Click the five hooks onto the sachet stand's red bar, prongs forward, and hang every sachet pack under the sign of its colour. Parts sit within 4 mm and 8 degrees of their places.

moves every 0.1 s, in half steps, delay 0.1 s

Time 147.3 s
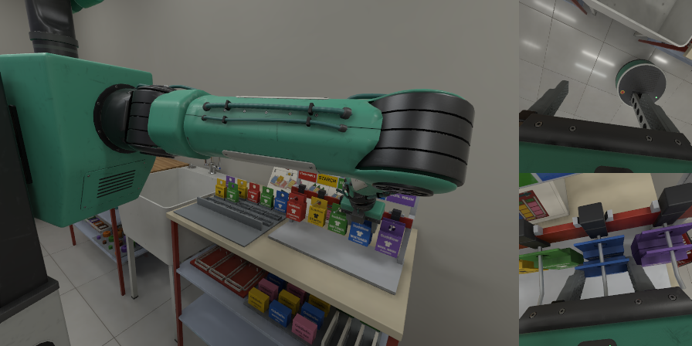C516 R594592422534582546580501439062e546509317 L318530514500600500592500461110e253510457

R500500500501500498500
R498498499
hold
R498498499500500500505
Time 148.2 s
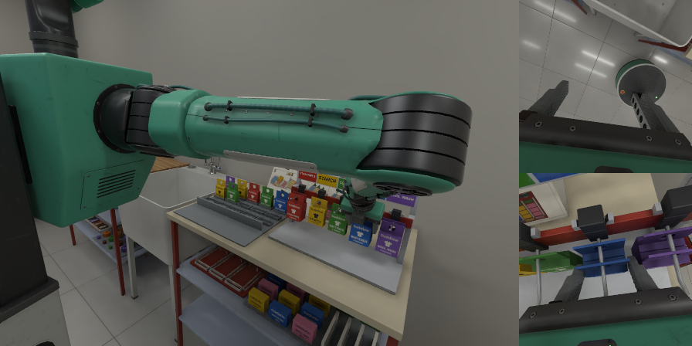C516 R595592423534582546579500439067e547510318 L318530514500600500592500461110e253510457

R482460477
R470438466e469494448
R459428465500500500503
R445438489
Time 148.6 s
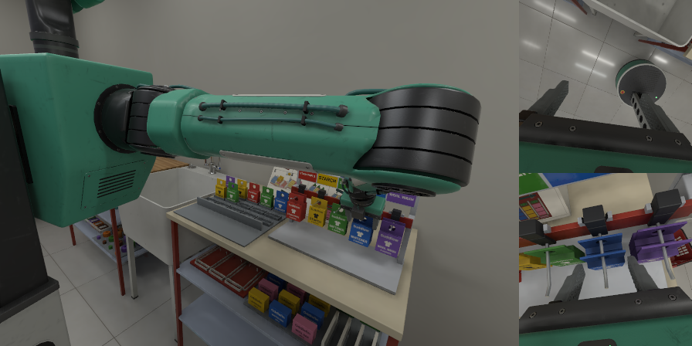C516 R592587420535582546579500439067e543508312 L318530514500600500592500461110e253510457

R433460521
R423482553
R419496569
R417500574
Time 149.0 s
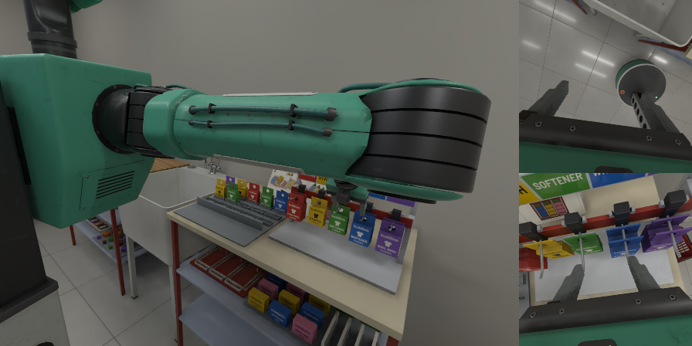C516 R578576422535582546579500439070e542508309 L318530514500600500592500461110e253510457

R414500570
R414500570
R413500572500498500500
R414500575
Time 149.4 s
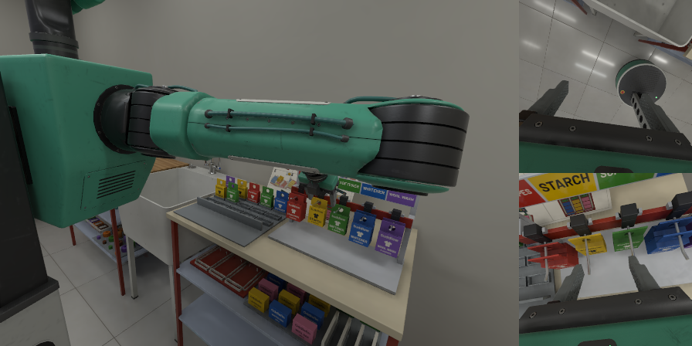C516 R561576438535582546579500439070e549511322 L318530514500600500592500461110e253510457

R415500573
R415500573e532518609
R416500571e524514618
R417498574
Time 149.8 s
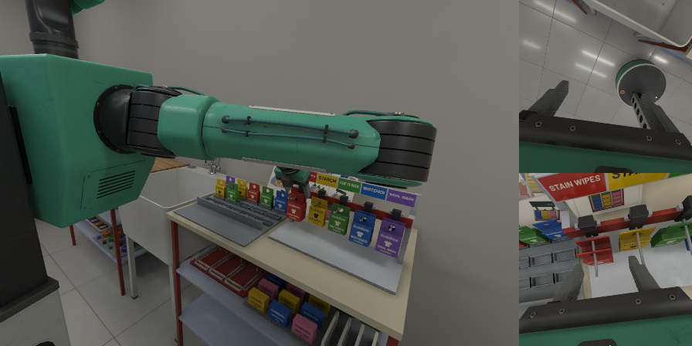C516 R545577452534582546580500440070e556515343 L318530514500600500592500461110e253510457

R415502573
R416504571
R414506570500498500500
R413510568e484520627
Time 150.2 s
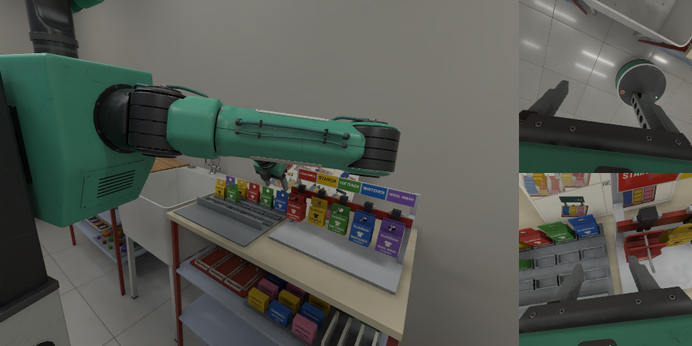C516 R525577469534582546580500440070e559519368 L318530514500600500592500461110e253510456

R413512568e478516626
R413514568e467520625
R413516568e461522619
R413516568
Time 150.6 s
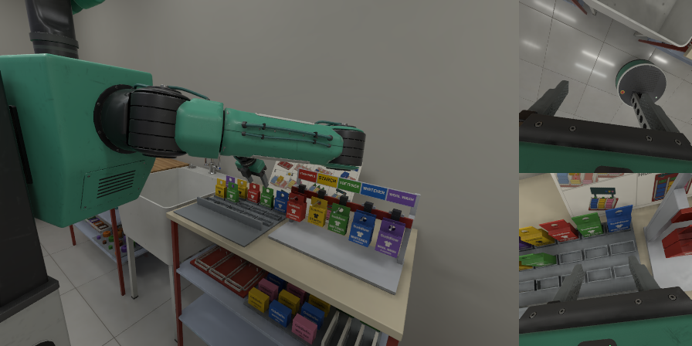C516 R507580484534582546580500440070e554524394 L318530514500600500592500461110e253510456

R414516566
R411516567
R415516569501498498500e435518599
R424522569e434518588
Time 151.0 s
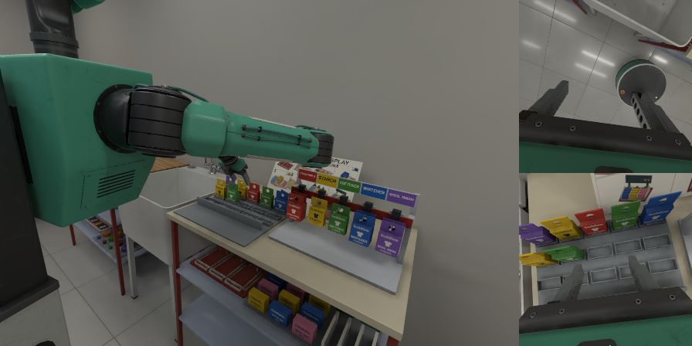C516 R489584499534582546580500440070e543529417 L318530514500600500592500461110e253510456

R433528569e436520575
R451530556e446520556
R470524541
R488512519
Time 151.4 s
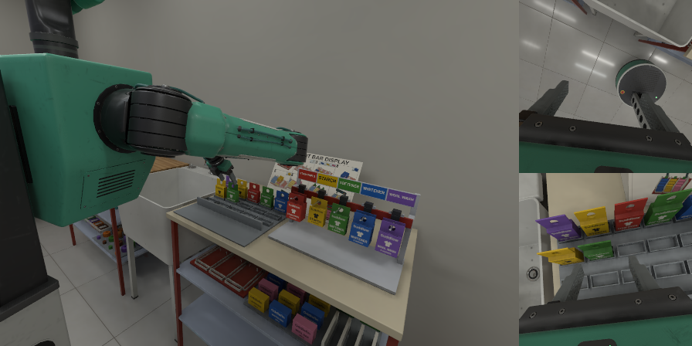C516 R475590513535582546581499441070e530532433 L317530515500600500592500461110e253510456

R498502504
hold
hold
hold
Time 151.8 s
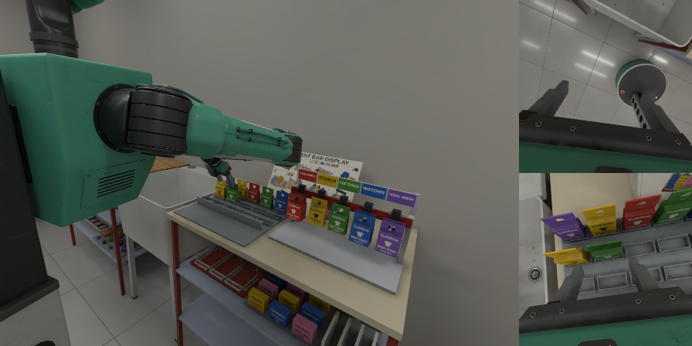C516 R473592516534582546581500441070e528534435 L318530514500600500592500461110e253510456

hold
R504498497
R505498496
hold
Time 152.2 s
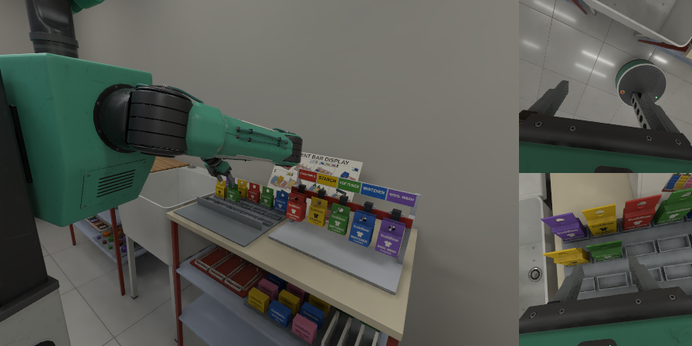C516 R473592516534582546581500441070e528534435 L318530515500600500592500461110e253510456

hold
R501498498
hold
R504506502
R511520510
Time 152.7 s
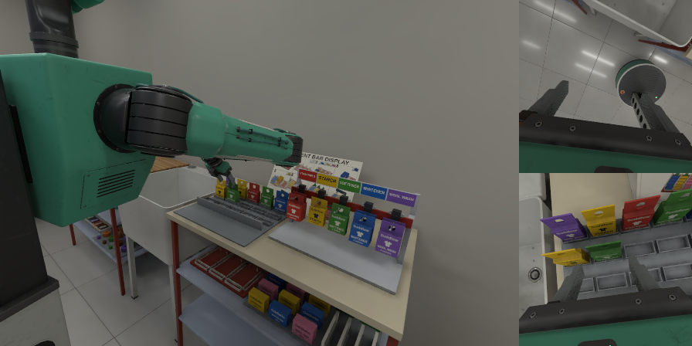C516 R473592516534582546581500441070e528533435 L318530514500600500592500461110e253510456

R516534517
R517540520
R518538518
R516534517
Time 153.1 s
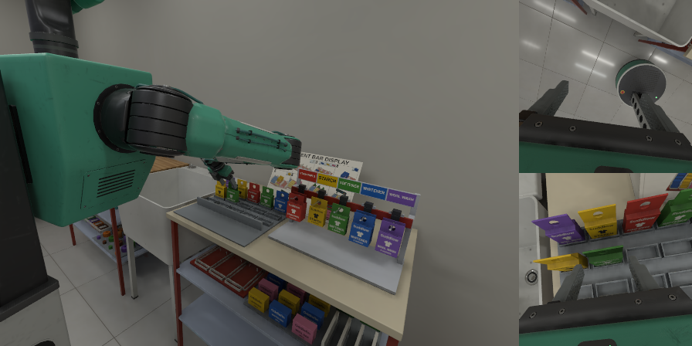C516 R476598519534582546581499441070e527536435 L318530514500600500592500461110e253510456

R514530516
R511526513
R509518509
R505508503
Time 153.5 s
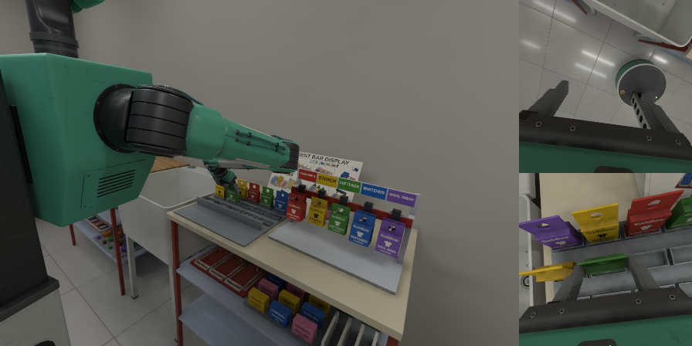C516 R479605523534582546581499441070e526540435 L318530514500600500592500461110e253510456

hold
hold
R499498497502502501497
hold
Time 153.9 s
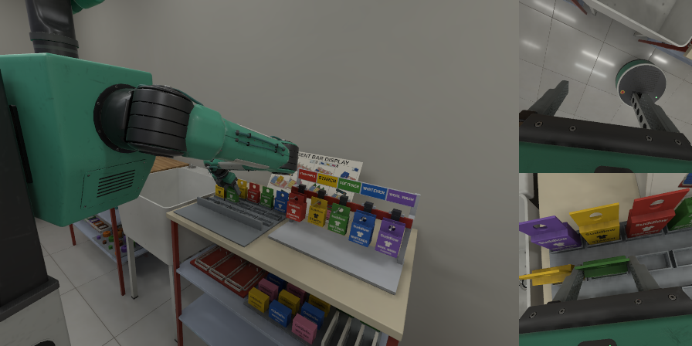C516 R479606524534582546581499441070e525540435 L318530514500600500592500461110e253510456

R501498498500500500497
hold
R502498496500500500497
hold
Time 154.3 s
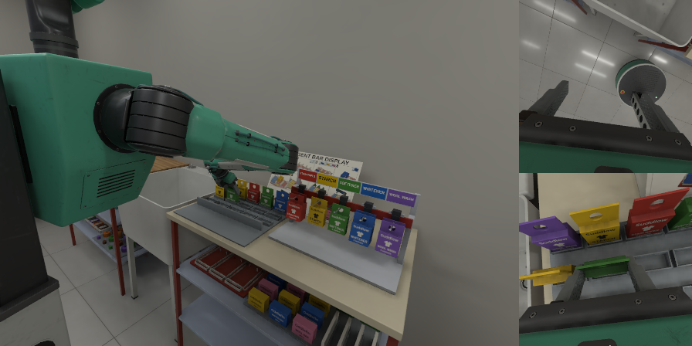C516 R479606524534582546580500441064e525540435 L318530514500600500592500461110e253510456

hold
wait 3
R502478496
R503456495
R507430486e517462498
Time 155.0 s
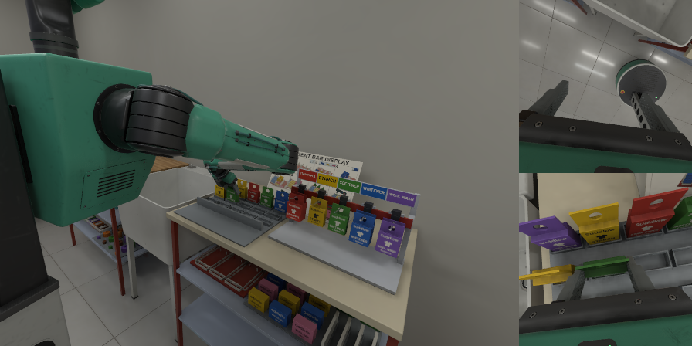C516 R479605523534582546580500440062e526540435 L318530515500600500592500461110e253510456

R513422471e530454486
R529436448
R540464426
R551486409
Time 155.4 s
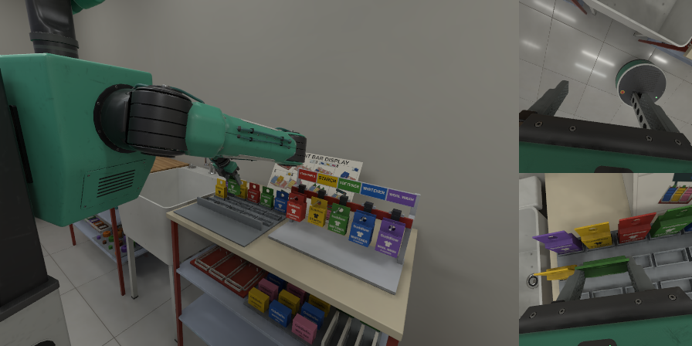C516 R482591518534582546580500440062e532532431 L317530515500600500592500461110e253510456

R556494401
R559500395
R557500399e552488408
R555500398e548486403
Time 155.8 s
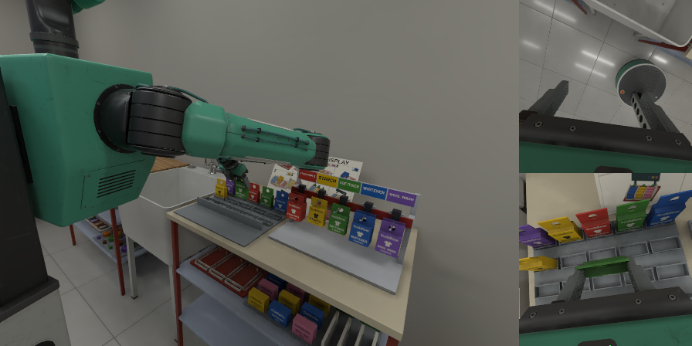C516 R493589499534582547580500440062e545531414 L318530514500600500592500461110e253510456

R555500398e544484397
R558502397
R559500400
R564498402500502500500
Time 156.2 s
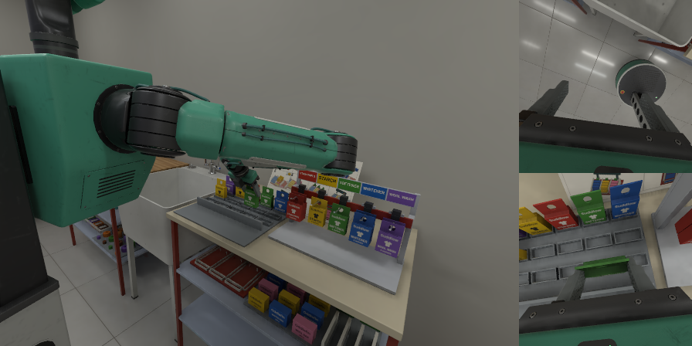C516 R505590478534582547580500440062e554527392 L318530514500600500592500461110e253510456

R568500407
R577500416
R583500422
R589498429
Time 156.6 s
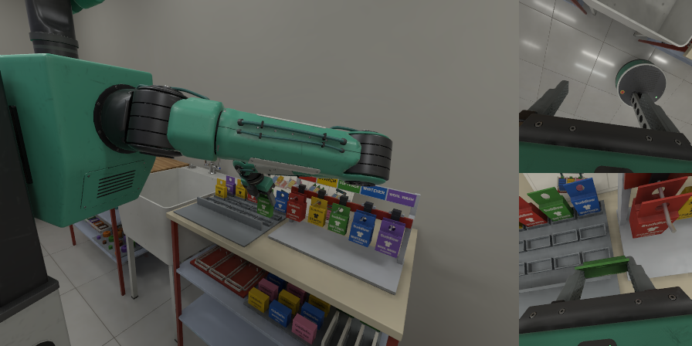C516 R519590459535582546580500440062e558523364 L318530514500600500592500461110e253510456

R593498433
R597500435500502500500
R595500434
R595498434
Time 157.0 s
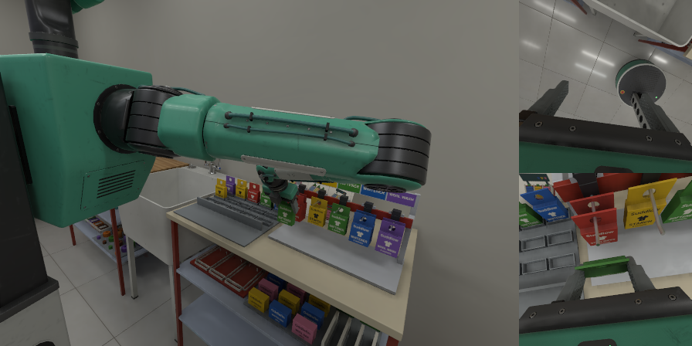C516 R539590445535582546580500440062e555516339 L318530514500600500592500461110e253510457

R595498434
R594498436e467478424
R588498440e469486439
R570498451
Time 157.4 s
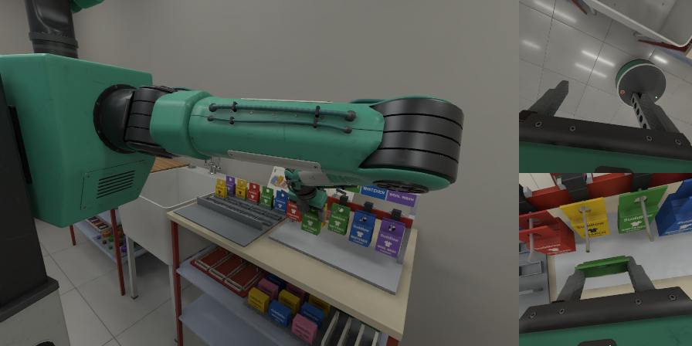C516 R558590431535582546580500439062e548510321 L318530514500600500592500461110e253510457

R550498465
R524500481
hold
hold
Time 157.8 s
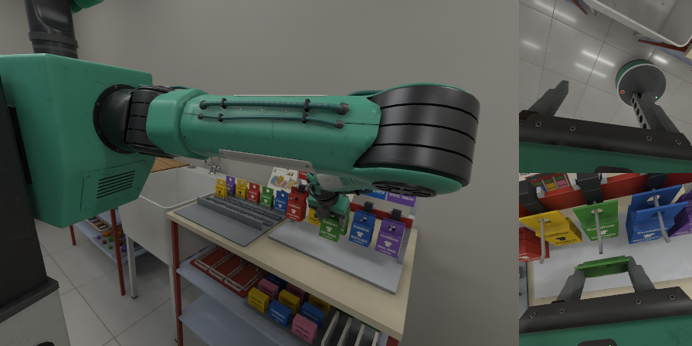C516 R570590424535582546580500439062e544508314 L318530514500600500592500461110e253510457

hold
hold
hold
R498498499
R496498500
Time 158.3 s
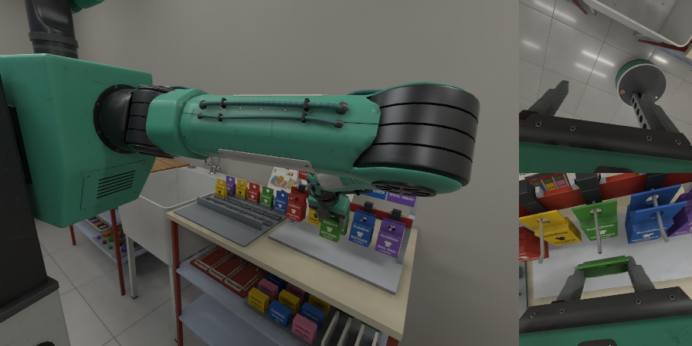C516 R570590424535582546579500439062e544508313 L318530514500600500592500461110e253510457

hold
hold
hold
R509498509
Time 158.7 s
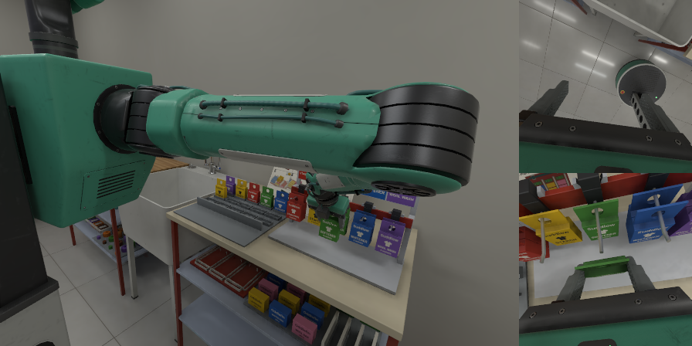C516 R569590424535582546579500439062e544508314 L318530514500600500592500461110e253510457

R519498519
R524502528
R525506531
R526504532
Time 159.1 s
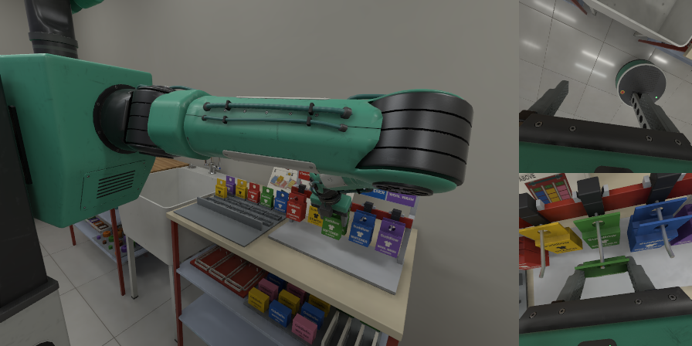C516 R573590428535582546579500439062e547509317 L318530514500600500592500461110e253510457

R527502534
R519504528
R513508518
R506506505
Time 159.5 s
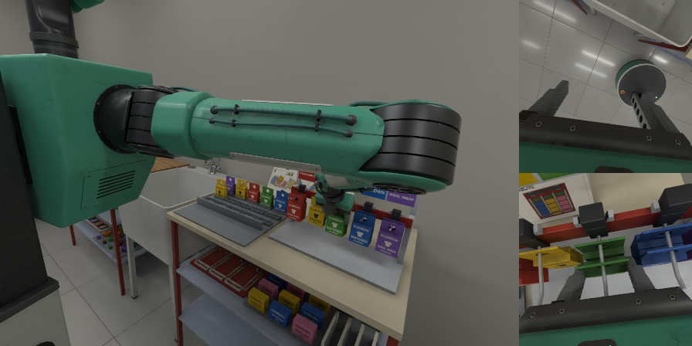C516 R578592435535582546579500439062e550511324 L318530514500600500592500461110e253510457

R502502501
hold
hold
R499498497500500500505
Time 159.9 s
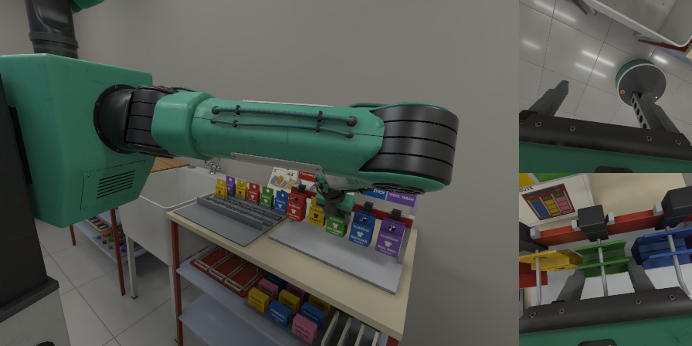C516 R579592436535582546579500439062e551512325 L318530514500600500592500461110e253510457

hold
hold
hold
R497496496
R490480488
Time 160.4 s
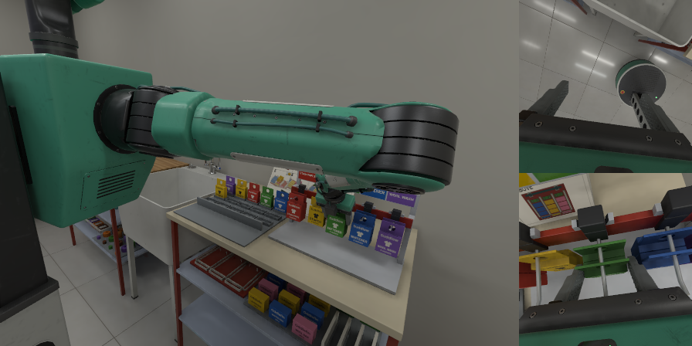C516 R579592436535582546579500439067e551512325 L318530514500600500592500461110e253510457

R482460477
R470438466
R461428466500500500503
R445440489
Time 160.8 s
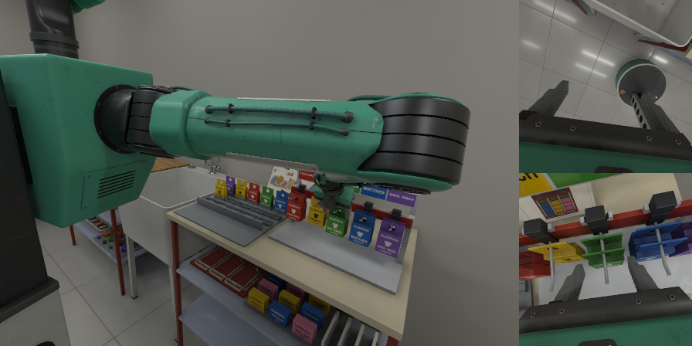C516 R574583431535582546579500439067e548510319 L318530514500600500592500461110e253510457

R434460520
R424482551
R420496567
R415502573
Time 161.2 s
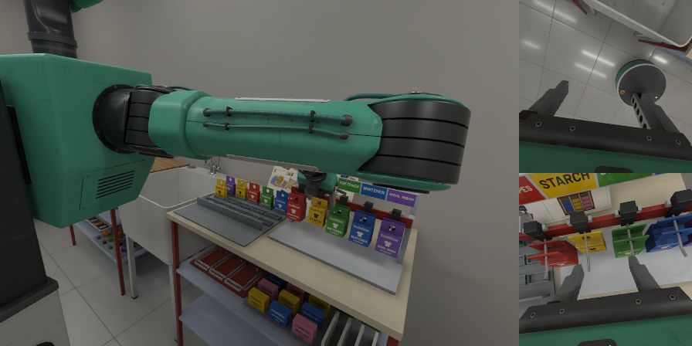C516 R560576437535582546579500439070e548510320 L318530514500600500592500461110e253510457

R413500572
R414500570
R416500571e531520610
R415500573500498500500
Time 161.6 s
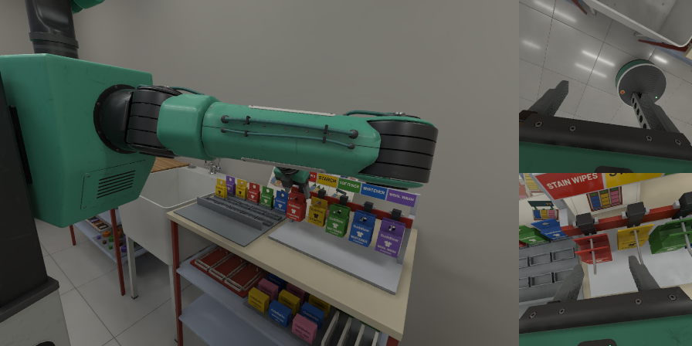C516 R543577452535582546579500439070e555515339 L318530514500600500592500461110e253510457

R417498574
R416502571
R414502570e501522624
R412506569e492518629
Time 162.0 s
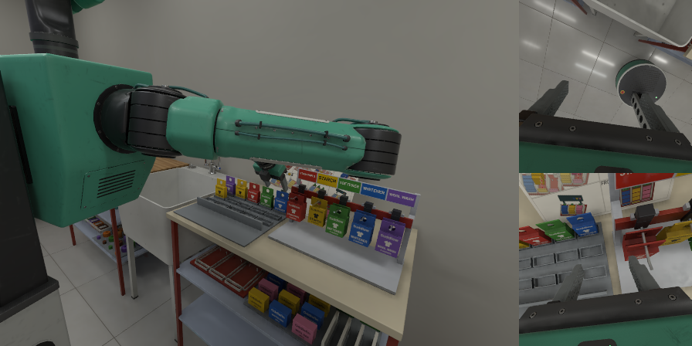C516 R525577468535582546580500440070e559520364 L318530514500600500592500461110e253510457

R415508569
R414510570
R413512568500498500500
R413512568e458520616
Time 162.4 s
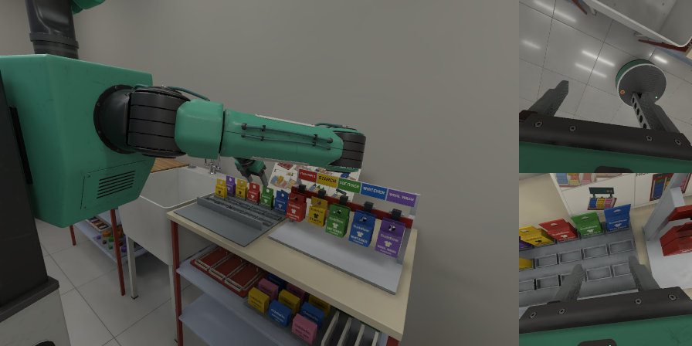C516 R507580483535582546580500440070e555524390 L318530514500600500592500461110e253510457

R413510568e451518612
R416510567e445516607
R414512566e439520601
R413512568e431518599
